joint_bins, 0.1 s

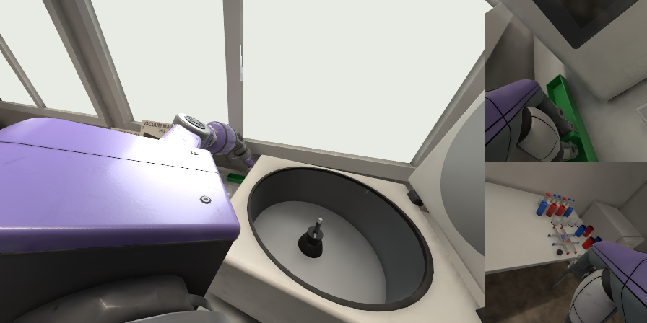R joints 47 76 34 131 89 -108 35, 358 -352 1114, 0 0 -100, 100 0 0, 96, tips 15 -12 123, 21 106 124, 4 106 125, -13 107 122. L joints 96 84 -102 49 157 -54 -102, 403 632 788, 7 10 -99, -81 58 0, 3, tips 15 -35 125, 24 -53 126, 7 -55 126, -10 -40 66. Torso joints 379. Base. Head 70 32. Camera 133 84 1280, 29 79 -53, 94 -34 0

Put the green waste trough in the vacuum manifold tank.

128 128 128 128 128 128 128 255 128 128 128 128 128 128 128 128 128 128 128 128 129 129 128 130 126 128 130 0 128 127 127 128 128 128 128 128 128 128 128 127 128 128 128 128 128 128
